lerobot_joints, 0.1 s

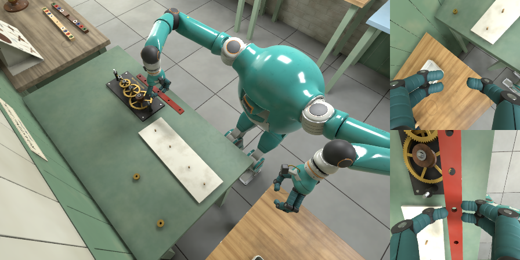R joints 98 96 -56 113 -74 96 37, 447 -339 109, -1 1 -100, -99 -12 0, 20, tips 0 -20 129, 12 17 130, -12 17 130. L joints 105 121 -48 130 -73 75 -97, 433 339 232, 53 -8 -84, -67 -66 -35, 38, tips 0 28 130, 12 -27 130, -12 -27 130. Torso joints 380. Base. Camera 744 322 956, -31 -40 -86, -79 62 0
{"right_j1.pos": 97.6, "right_j2.pos": 95.9, "right_j3.pos": -55.5, "right_j4.pos": 113.2, "right_j5.pos": -74.3, "right_j6.pos": 95.9, "right_j7.pos": 37.3, "right_grip.pos": 16, "right_thumb_x.pos": 0.0, "right_thumb_y.pos": -20.0, "right_thumb_z.pos": 129.2, "right_index_x.pos": 11.5, "right_index_y.pos": 17.3, "right_index_z.pos": 129.9, "right_middle_x.pos": -11.5, "right_middle_y.pos": 17.2, "right_middle_z.pos": 130.1, "left_j1.pos": 104.6, "left_j2.pos": 120.5, "left_j3.pos": -47.6, "left_j4.pos": 129.7, "left_j5.pos": -72.7, "left_j6.pos": 74.7, "left_j7.pos": -96.5, "left_grip.pos": 30, "left_thumb_x.pos": 0.0, "left_thumb_y.pos": 28.2, "left_thumb_z.pos": 129.5, "left_index_x.pos": 11.5, "left_index_y.pos": -26.7, "left_index_z.pos": 130.5, "left_middle_x.pos": -11.5, "left_middle_y.pos": -26.7, "left_middle_z.pos": 130.5, "t1.pos": 379.7, "forward.pos": 0.0, "left.pos": 0.0, "turn_left.pos": 0.0}

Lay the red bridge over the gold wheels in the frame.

{"right_j1.pos": 95.6, "right_j2.pos": 98.5, "right_j3.pos": -55.5, "right_j4.pos": 107.5, "right_j5.pos": -75.4, "right_j6.pos": 96.3, "right_j7.pos": 29.3, "right_grip.pos": 4, "right_thumb_x.pos": 0.0, "right_thumb_y.pos": -5.2, "right_thumb_z.pos": 120.8, "right_index_x.pos": 11.5, "right_index_y.pos": 5.0, "right_index_z.pos": 123.7, "right_middle_x.pos": -11.5, "right_middle_y.pos": 4.8, "right_middle_z.pos": 123.9, "left_j1.pos": 104.6, "left_j2.pos": 120.6, "left_j3.pos": -47.7, "left_j4.pos": 129.8, "left_j5.pos": -72.7, "left_j6.pos": 74.7, "left_j7.pos": -96.5, "left_grip.pos": 30, "left_thumb_x.pos": 0.0, "left_thumb_y.pos": 28.0, "left_thumb_z.pos": 129.4, "left_index_x.pos": 11.5, "left_index_y.pos": -26.2, "left_index_z.pos": 130.5, "left_middle_x.pos": -11.5, "left_middle_y.pos": -26.2, "left_middle_z.pos": 130.5, "t1.pos": 379.9, "forward.pos": 0.1, "left.pos": -0.2, "turn_left.pos": 0.0}
